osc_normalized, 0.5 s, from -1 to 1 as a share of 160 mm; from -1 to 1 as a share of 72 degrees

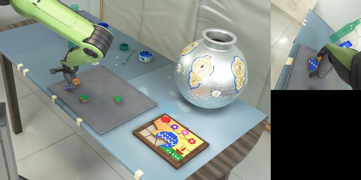R 250 -394 35, 0 -14 -99, 100 5 -1, 37, tips 15 11 124, 15 83 125, 6 43 74, -10 40 66. Base. Camera -1030 -220 932, 76 -30 -58, -31 -95 8

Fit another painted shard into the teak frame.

[-0.001, 0.003, -0.066, -0.004, -0.012, 0.000, 0.73, 0.000, 0.048, -0.002, 0.003, -0.061, -0.002, 0.000, 0.000, -0.007, 0.003, 0.000, -0.007, 0.000, 0.000, 0.000]
